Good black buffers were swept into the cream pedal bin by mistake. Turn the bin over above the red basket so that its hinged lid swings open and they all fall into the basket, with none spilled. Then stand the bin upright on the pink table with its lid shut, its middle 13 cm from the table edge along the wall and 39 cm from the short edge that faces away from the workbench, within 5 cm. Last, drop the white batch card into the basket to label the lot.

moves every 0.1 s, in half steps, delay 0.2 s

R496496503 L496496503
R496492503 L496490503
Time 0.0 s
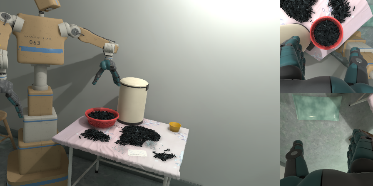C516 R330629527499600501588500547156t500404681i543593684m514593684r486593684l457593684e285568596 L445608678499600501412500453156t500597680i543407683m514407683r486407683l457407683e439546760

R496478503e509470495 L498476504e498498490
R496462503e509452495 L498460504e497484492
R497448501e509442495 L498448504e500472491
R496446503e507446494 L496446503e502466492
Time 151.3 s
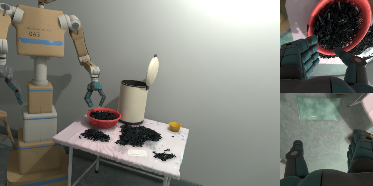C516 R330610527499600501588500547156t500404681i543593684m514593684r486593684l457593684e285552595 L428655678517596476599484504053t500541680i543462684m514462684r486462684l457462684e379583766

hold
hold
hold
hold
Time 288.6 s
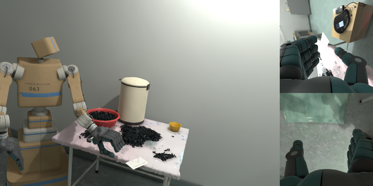C516 R330710527499600501588500547156t500404681i543593684m514593684r486593684l457593684e283661592 L483684557581552472450585517054t500542680i543461683m514461683r486461683l457461683e403660654

hold
hold
hold
hold
hold
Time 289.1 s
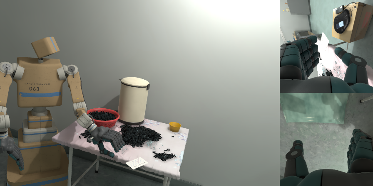C516 R330710527499600501588500547156t500404681i543593684m514593684r486593684l457593684e283661592 L483684557581552472450585517054t500542680i543461683m514461683r486461683l457461683e403660654

hold
hold
hold
hold
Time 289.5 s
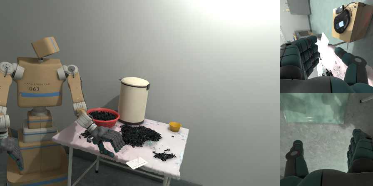C516 R330710527499600501588500547156t500404681i543593684m514593684r486593684l457593684e283661592 L483684557581552472450585517054t500542680i543461683m514461683r486461683l457461683e403660654

hold
hold
hold
hold
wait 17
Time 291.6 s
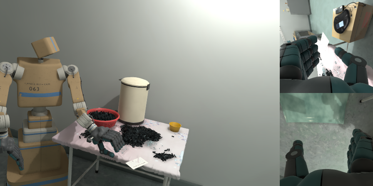C516 R330710527499600501588500547156t500404681i543593684m514593684r486593684l457593684e283661592 L483684557581552472450585517054t500542680i543461683m514461683r486461683l457461683e403660654

hold
hold
hold
hold
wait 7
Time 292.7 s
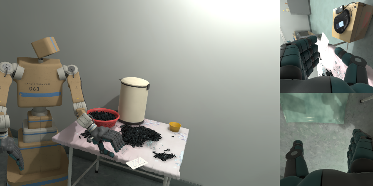C516 R330710527499600501588500547156t500404681i543593684m514593684r486593684l457593684e283661592 L483684557581552472450585517054t500542680i543461683m514461683r486461683l457461683e403660654

hold
hold
hold
hold
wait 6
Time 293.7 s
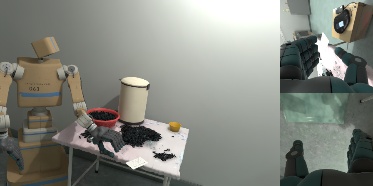C516 R330710527499600501588500547156t500404681i543593684m514593684r486593684l457593684e283661592 L483684557581552472450585517054t500542680i543461683m514461683r486461683l457461683e403660654

hold
hold
hold
hold
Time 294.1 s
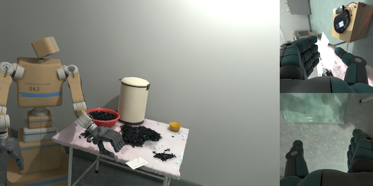C516 R330710527499600501588500547156t500404681i543593684m514593684r486593684l457593684e283661592 L483684557581552472450585517054t500542680i543461683m514461683r486461683l457461683e403660654

hold
hold
hold
hold
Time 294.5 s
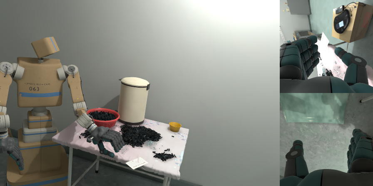C516 R330710527499600501588500547156t500404681i543593684m514593684r486593684l457593684e283661592 L483684557581552472450585517054t500542680i543461683m514461683r486461683l457461683e403660654

hold
hold
hold
hold
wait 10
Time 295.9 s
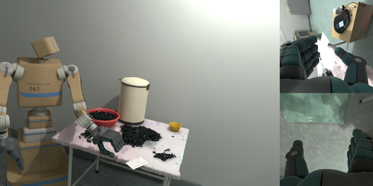C516 R330710527499600501588500547156t500404681i543593684m514593684r486593684l457593684e283661592 L483684557581552472450585517054t500542680i543461683m514461683r486461683l457461683e403660654

hold
hold
hold
hold
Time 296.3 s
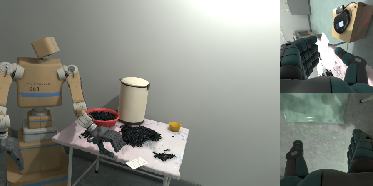C516 R330710527499600501588500547156t500404681i543593684m514593684r486593684l457593684e283661592 L483684557581552472450585517054t500542680i543461683m514461683r486461683l457461683e403660654

hold
hold
hold
hold
hold
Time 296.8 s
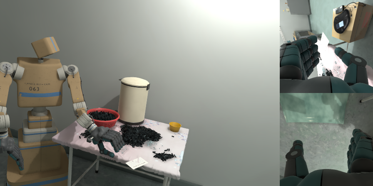C516 R330710527499600501588500547156t500404681i543593684m514593684r486593684l457593684e283661592 L483684557581552472450585517054t500542680i543461683m514461683r486461683l457461683e403660654

hold
hold
hold
hold
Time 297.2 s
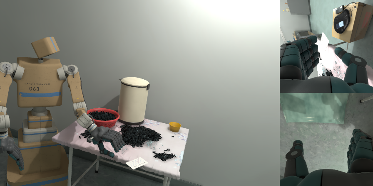C516 R330710527499600501588500547156t500404681i543593684m514593684r486593684l457593684e283661592 L483684557581552472450585517054t500542680i543461683m514461683r486461683l457461683e403660654

hold
hold
hold
hold
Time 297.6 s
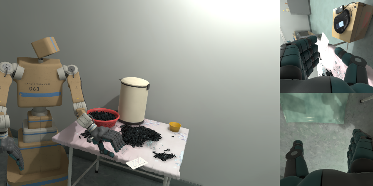C516 R330710527499600501588500547156t500404681i543593684m514593684r486593684l457593684e283661592 L483684557581552472450585517054t500542680i543461683m514461683r486461683l457461683e403660654

hold
hold
hold
hold
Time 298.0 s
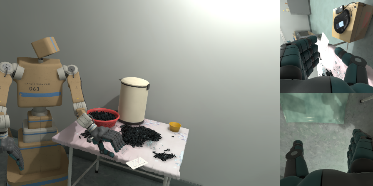C516 R330710527499600501588500547156t500404681i543593684m514593684r486593684l457593684e283661592 L483684557581552472450585517054t500542680i543461683m514461683r486461683l457461683e403660654

hold
hold
hold
hold
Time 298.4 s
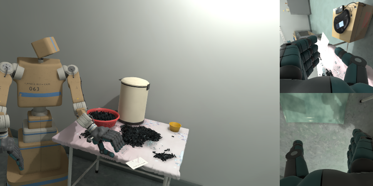C516 R330710527499600501588500547156t500404681i543593684m514593684r486593684l457593684e283661592 L483684557581552472450585517054t500542680i543461683m514461683r486461683l457461683e403660654

hold
hold
hold
hold
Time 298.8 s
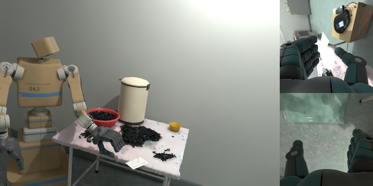C516 R330710527499600501588500547156t500404681i543593684m514593684r486593684l457593684e283661592 L483684557581552472450585517054t500542680i543461683m514461683r486461683l457461683e403660654

hold
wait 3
L506468496
L513442486501502498500
L518428480499504497500
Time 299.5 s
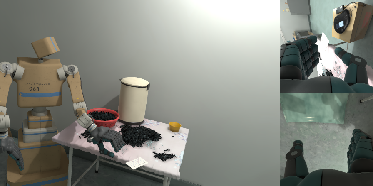C516 R330710527499600501588500547156t500404681i543593684m514593684r486593684l457593684e283661592 L483684557581552472450585517054t500542680i543461683m514461683r486461683l457461683e403660654

L524432478
L532432475499502497500
L534436474499502497500
L539440474499502497500
